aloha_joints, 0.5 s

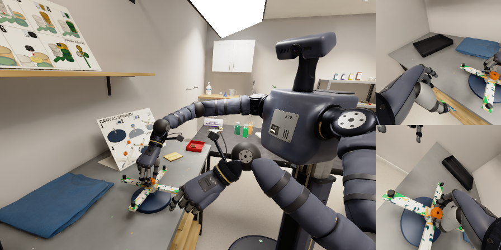R joints 81 30 -88 75 86 -48 -5, 651 -81 93, 0 0 -100, 65 76 0, 24, tips 15 29 124, 24 67 125, 5 69 125, -10 40 61, -21 40 55. L joints 40 37 -35 117 33 -82 77, 569 141 152, 17 -47 -87, -94 -34 0, 55, tips 15 1 125, 15 -94 125, 6 -44 74, -10 -40 66, -22 -39 60. Torso joints 713. Camera 694 555 512, -28 -92 -28, -96 28 2
[0.691, 0.651, -0.618, 2.049, 0.571, -1.436, 1.349, 0.57, 0.015, 0.001, 0.125, 0.015, -0.094, 0.125, 0.006, -0.044, 0.074, -0.010, -0.040, 0.066, -0.022, -0.039, 0.060, 1.409, 0.524, -1.540, 1.309, 1.500, -0.844, -0.092, 0.25, 0.015, 0.029, 0.124, 0.024, 0.067, 0.125, 0.005, 0.069, 0.125, -0.010, 0.040, 0.061, -0.021, 0.040, 0.055, 0.713]

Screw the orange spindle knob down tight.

[0.692, 0.652, -0.617, 2.050, 0.572, -1.437, 1.349, 0.57, 0.015, 0.001, 0.124, 0.015, -0.095, 0.125, 0.006, -0.044, 0.074, -0.010, -0.040, 0.066, -0.021, -0.039, 0.060, 1.463, 0.457, -1.644, 1.481, 0.897, -1.122, 1.146, 0.11, 0.016, 0.041, 0.120, 0.023, 0.060, 0.123, 0.006, 0.060, 0.122, -0.010, 0.041, 0.057, -0.021, 0.040, 0.052, 0.713]
